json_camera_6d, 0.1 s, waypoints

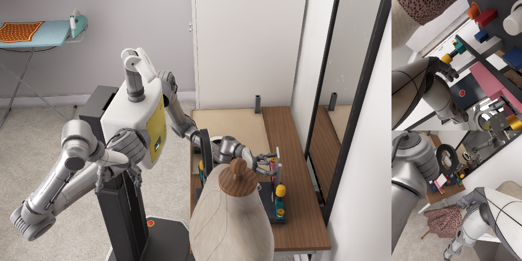R -246 168 1263, -5 88 48, 88 -19 43, 104, tips 9 -10 133, 25 112 135, 7 113 135, -11 113 131. L 350 150 1809, 100 0 -9, 7 -64 77, 83, tips 11 -1 134, 26 -100 135, 6 -100 135, -11 -43 71. Base. Camera 1515, -4 -76 -65
{"right": {"position": [-0.246, 0.168, 1.263], "rotation": [-0.470, -0.443, 0.763, 0.881, -0.189, 0.433], "gripper": 0.104, "thumb": [0.009, -0.010, 0.133], "index": [0.025, 0.112, 0.135], "middle": [0.007, 0.113, 0.135], "ring": [-0.011, 0.113, 0.131]}, "left": {"position": [0.350, 0.150, 1.809], "rotation": [0.056, 0.768, 0.638, 0.068, -0.640, 0.765], "gripper": 0.083, "thumb": [0.011, -0.001, 0.134], "index": [0.026, -0.100, 0.135], "middle": [0.006, -0.100, 0.135], "ring": [-0.011, -0.043, 0.071]}, "base": [0.000, 0.000, 0.000]}

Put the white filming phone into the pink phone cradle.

{"right": {"position": [-0.246, 0.168, 1.263], "rotation": [-0.468, -0.446, 0.763, 0.882, -0.185, 0.433], "gripper": 0.104, "thumb": [0.009, -0.010, 0.133], "index": [0.025, 0.112, 0.135], "middle": [0.007, 0.113, 0.135], "ring": [-0.011, 0.113, 0.131]}, "left": {"position": [0.346, 0.147, 1.812], "rotation": [0.050, 0.767, 0.640, 0.067, -0.642, 0.764], "gripper": 0.083, "thumb": [0.010, -0.002, 0.134], "index": [0.026, -0.100, 0.135], "middle": [0.006, -0.102, 0.135], "ring": [-0.011, -0.043, 0.070]}, "base": [0.000, 0.000, 0.001]}
